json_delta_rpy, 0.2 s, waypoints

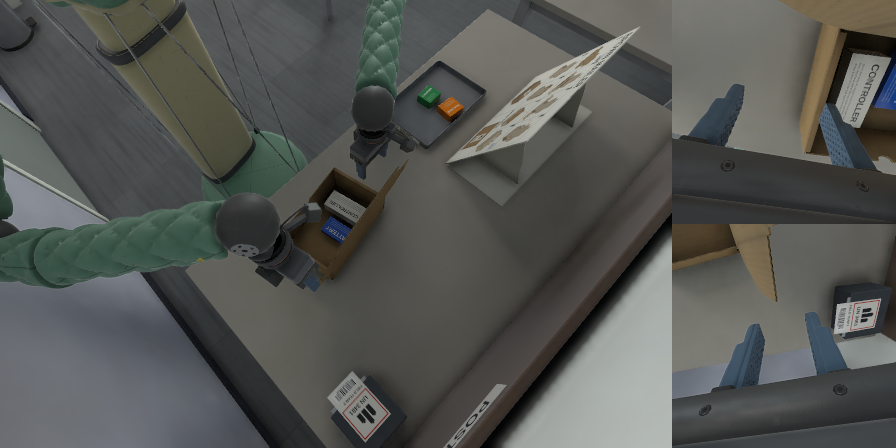R 752 -319 272, 25 1 -97, 97 2 26, 40. L 670 26 126, 0 0 -100, -7 -100 0, 72. Base. Camera 941 -374 929, -29 25 -93, 80 59 -9

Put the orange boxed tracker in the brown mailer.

{"right": {"position": {"x": 0.0, "y": 0.1, "z": 0.1}}, "left": {"position": {"x": 0.6, "y": 53.1, "z": -0.7}, "rotation": {"roll": 0.0, "pitch": 0.0, "yaw": -1.2}}}
